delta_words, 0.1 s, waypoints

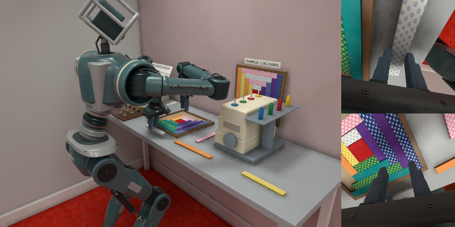R 60 472 1289, 0 100 1, 38 1 -92, 34. L -113 570 1280, -15 97 18, -78 0 -63, 23. Base. Camera 610, -1 36 93, 100 3 0

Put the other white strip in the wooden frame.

R right 21 up 14 near 83 cw 9 L right 6 up 24 away 2 ccw 16 close 23 B500500500
